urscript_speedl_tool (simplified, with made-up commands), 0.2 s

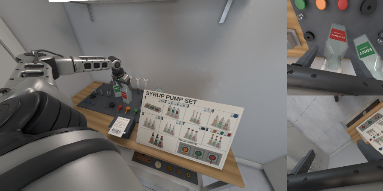R 434 115 -48, 0 100 0, -71 0 70, 110. L -133 396 573, 14 96 25, -87 0 50, 84. Base. Head 44 40. Camera 547, 0 64 77, 100 0 0

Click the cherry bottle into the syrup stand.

right: speedl(in_tool([0.000, 0.000, 0.000, 0.00, 0.00, 0.00]), a=5)
right: rq_move(0)
left: speedl(in_tool([-0.001, 0.000, 0.104, 0.01, 0.00, 0.05]), a=5)
left: rq_move(60)
set_base([0.000, 0.000, 0.00])
set_head([0.00, 0.00])
